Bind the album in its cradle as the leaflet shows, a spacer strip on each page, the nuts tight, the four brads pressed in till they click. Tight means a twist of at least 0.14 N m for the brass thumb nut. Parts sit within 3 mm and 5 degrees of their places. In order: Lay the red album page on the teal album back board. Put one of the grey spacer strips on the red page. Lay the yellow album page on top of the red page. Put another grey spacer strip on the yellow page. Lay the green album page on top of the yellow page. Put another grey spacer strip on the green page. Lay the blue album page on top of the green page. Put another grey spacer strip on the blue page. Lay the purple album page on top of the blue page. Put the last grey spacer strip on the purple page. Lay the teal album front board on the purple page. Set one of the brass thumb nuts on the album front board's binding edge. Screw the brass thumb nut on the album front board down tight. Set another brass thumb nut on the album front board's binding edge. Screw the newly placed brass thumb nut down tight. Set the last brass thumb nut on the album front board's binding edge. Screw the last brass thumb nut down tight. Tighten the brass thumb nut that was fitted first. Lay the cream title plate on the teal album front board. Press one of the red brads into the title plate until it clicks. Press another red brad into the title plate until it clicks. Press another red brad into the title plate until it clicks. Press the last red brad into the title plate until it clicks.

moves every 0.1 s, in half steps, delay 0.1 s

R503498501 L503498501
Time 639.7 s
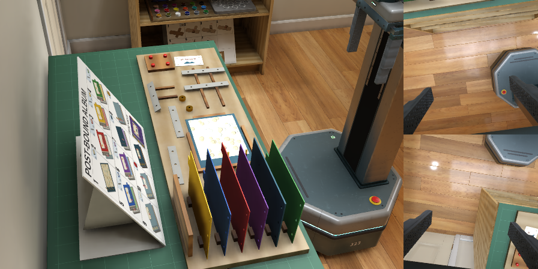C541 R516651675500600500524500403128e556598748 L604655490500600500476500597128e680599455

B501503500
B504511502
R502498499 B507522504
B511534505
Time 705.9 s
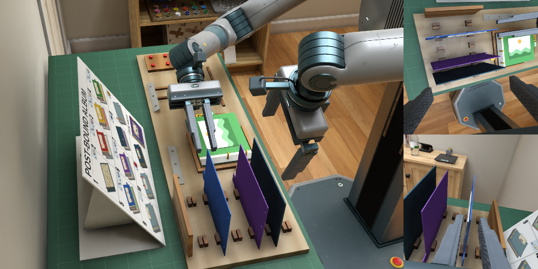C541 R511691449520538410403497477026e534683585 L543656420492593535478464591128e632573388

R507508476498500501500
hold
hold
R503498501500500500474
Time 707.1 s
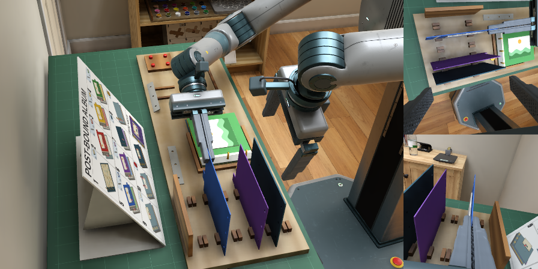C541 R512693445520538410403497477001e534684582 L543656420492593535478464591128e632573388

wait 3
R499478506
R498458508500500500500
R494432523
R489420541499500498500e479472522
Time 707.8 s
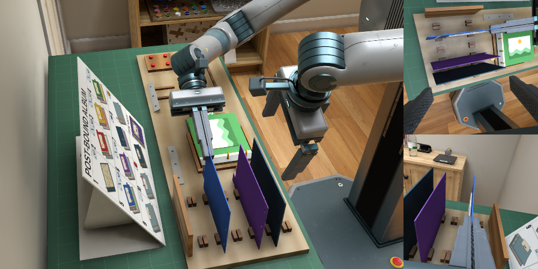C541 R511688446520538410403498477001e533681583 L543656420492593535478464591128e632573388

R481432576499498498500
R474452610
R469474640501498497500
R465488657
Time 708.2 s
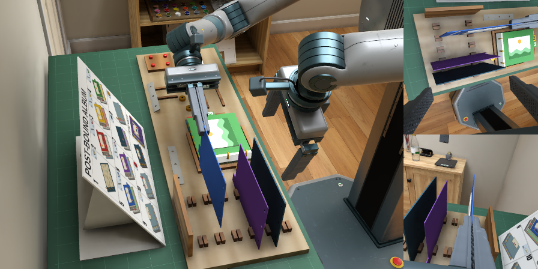C541 R507680461521538410403498477001e530679595 L543656420492593535478464591128e632573388

R465492665
R465496665501500497500
R466498656502500492500
R468500645503500483500
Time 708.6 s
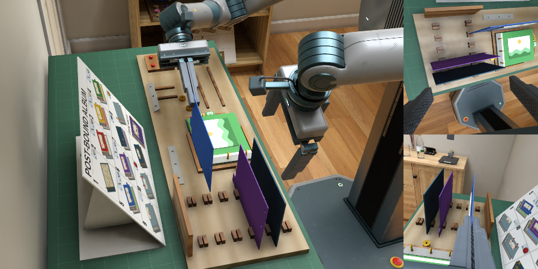C541 R501679486521538410403500477001e532678615 L543656420492593535478464591128e632573388

R475506623509500467500
R480510598515500451500
R488512574520502433500
R491516554525502420500
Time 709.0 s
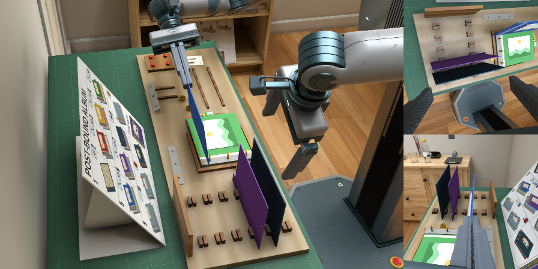C541 R498680503529538412405524478001e533675624 L543656420492593535478464591128e632573388

R499522542528504413500
R504528534529504412500
R510538529529504412500
R516550523528506410500
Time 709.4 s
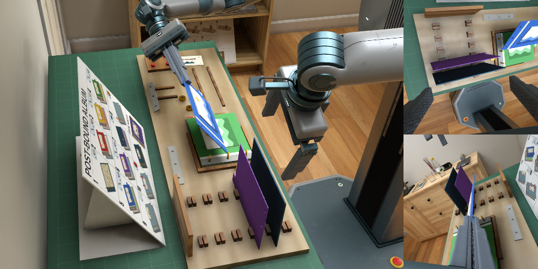C541 R497685509545533417428568487001e531673621 L543656420492593535478464591128e632573388

R522566519528508413500
R525576512528508413500
R526582509527508419500
R523580509526508424500
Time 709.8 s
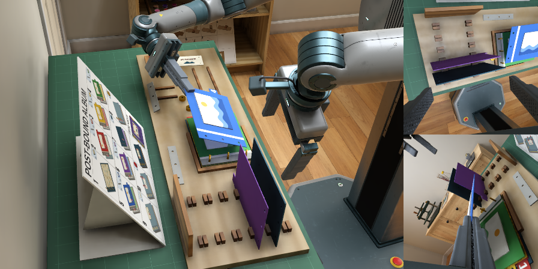C541 R501696512555521419467595502001e533678616 L543656420492593535478464591128e632573388

R517566508521508442500
R512548507515506458500
R508526504510504476500
hold
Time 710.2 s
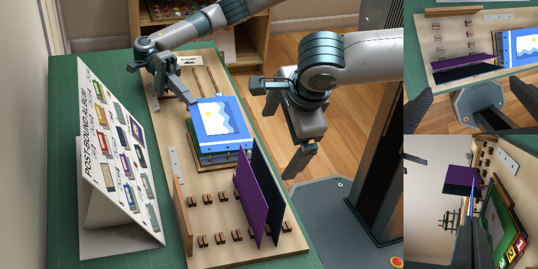C541 R503705512557513419495599512001e535682614 L543656420492593535478464591128e632573388

hold
hold
hold
R503500501
R502502499502498499500
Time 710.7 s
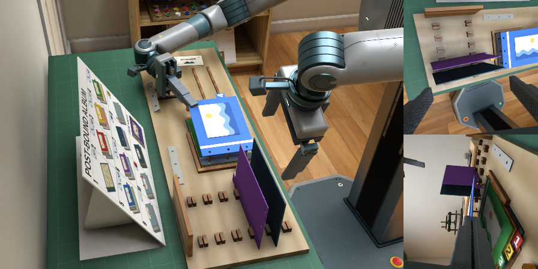C541 R503706512557513419497599514001e535682614 L543656420492593535478464591128e632573388

R502506499
R503508501
R503510501503500501500
R503510501506500501500
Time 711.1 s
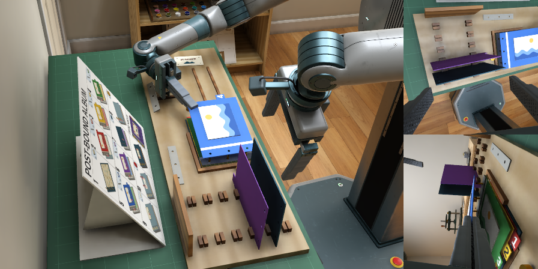C541 R503708512558514420497599515001e534682612 L543656420492593535478464591128e632573388

R503510501509500503500
R502510499512500504500
R502510499
hold
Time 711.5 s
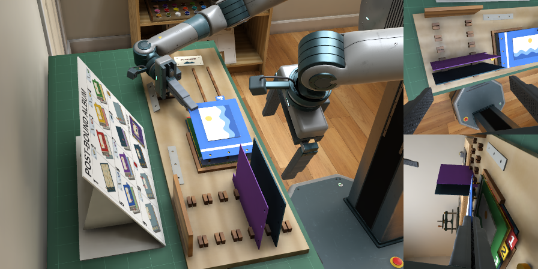C541 R503709512558517420496598518001e534681612 L543656420492593535478464591128e632573388

hold
R503498501
R504498502503502501500
hold
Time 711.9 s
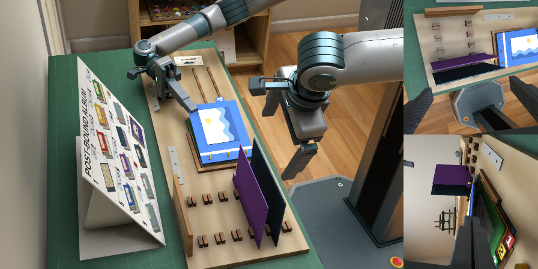C541 R503710512557520421495598521001e534681613 L543656420492593535478464591128e632573388

hold
R501498502500500500500
R501498502500500500519
hold
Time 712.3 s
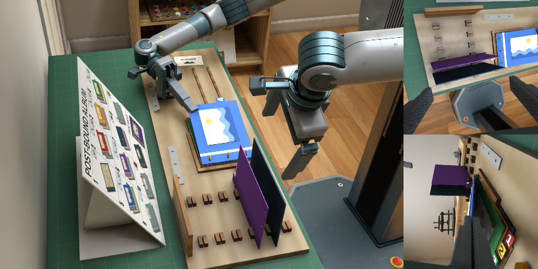C541 R503710512557520420495598522015e534681613 L543656420492593535478464591128e632573388

hold
hold
R501498502499500503500
R498506508507498510500
R494516516515498521500
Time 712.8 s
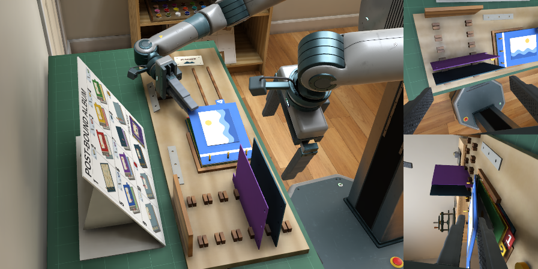C541 R503710512557521420495597522020e534681614 L543656420492593535478464591128e632573388

R487524531523496533500
R483528546529496538528
R475518559525494534500
R469504565519492528500
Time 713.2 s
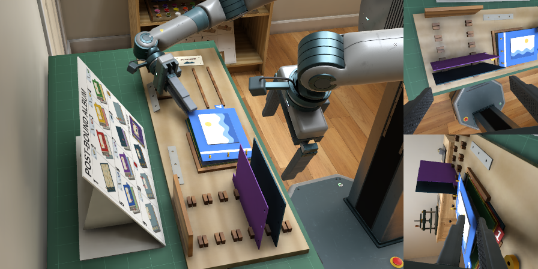C541 R501714516553539425479592533034e532675619 L543656420492593535478464591128e632573388

R463498566517478532500
R459488560517464542500
R454484553521450551500
R450482551522442557500
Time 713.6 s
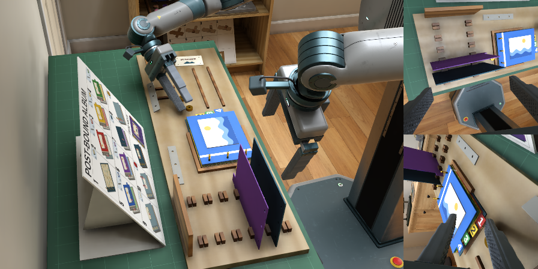C541 R495714526553556436457582537048e527666619 L543656420492593535478464591128e632573388

R448486552525438561500
R444492553524436564500
R441502552524436564500
R438508552524436564500
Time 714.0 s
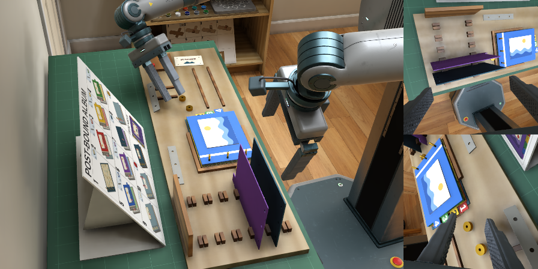C541 R486712534547579462423558525048e521654613 L543656420492593535478464591128e632573388

R437514553524438564500
R436516551524438564500
R436514548523440562500
R440512543522442557500
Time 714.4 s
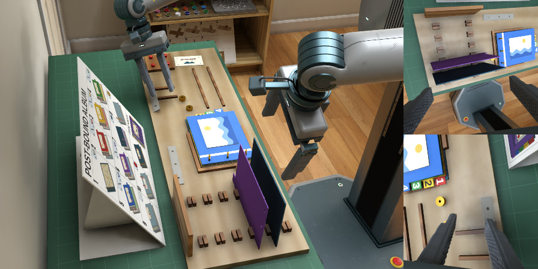C541 R476715542525596486403526500048e519648613 L543656420492593535478464591128e632573388

R452508536517454546500
R464504525513466533500
R479502515506480520500
hold
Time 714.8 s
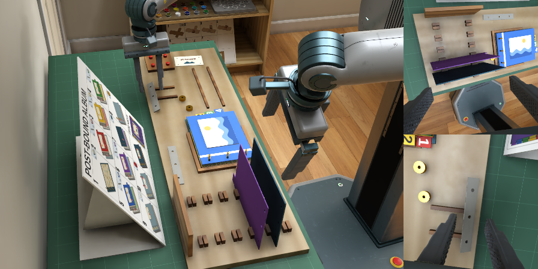C541 R468716547503600499403503477048e519646615 L543656420492593535478464591128e632573388

hold
hold
hold
R502514503500502500500
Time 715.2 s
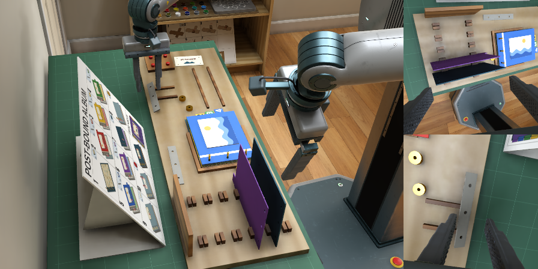C541 R467717547500600500403500474048e519646616 L543656420492593535478464591128e632573388

R502528503500504500500
R502542503500506500500
R502544503500506500500
R502532503
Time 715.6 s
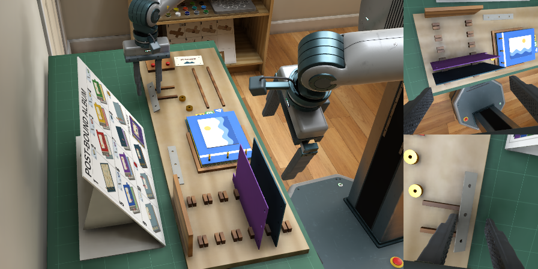C541 R467722548500600500403500477048e520648615 L543656420492593535478464591128e632573388

R503520501
R503508501
hold
hold
R501502502500500500478
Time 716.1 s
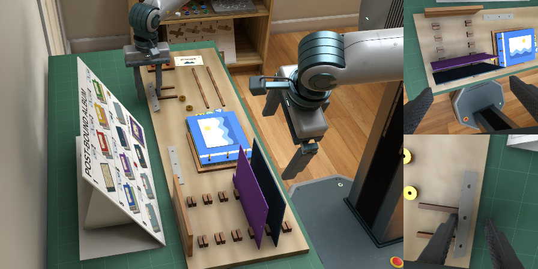C541 R467724548500600500403500478048e520649615 L543656420492593535478464591128e632573388

hold
hold
hold
R501502502498500501474
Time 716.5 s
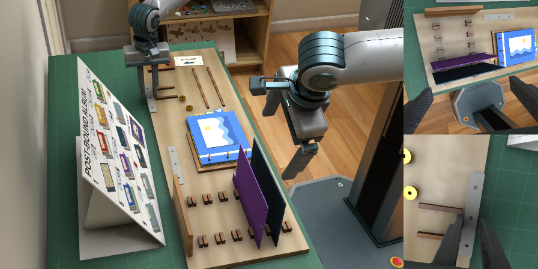C541 R468724548501600500403501478026e520649615 L543656420492593535478464591128e632573388

hold
hold
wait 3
R503486501500502500500
R507470495500504500500
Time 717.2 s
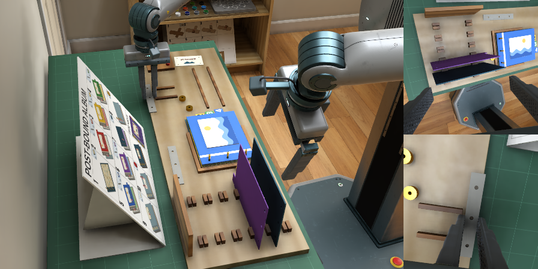C541 R468724548500600500403500478021e520649615 L543656420492593535478464591128e632573388

R523450477500516500500
R545438452500532500500
R572438422500550500500
R591446396500564500500
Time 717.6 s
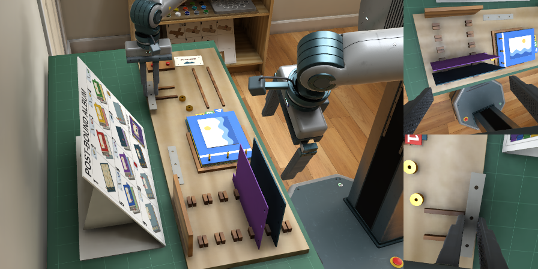C541 R471717543500600500401500488021e519647614 L543656420492593535478464591128e632573388

R603458381500574500500
R608470375500580500500
R610482374499582498500
R612492373499582498500
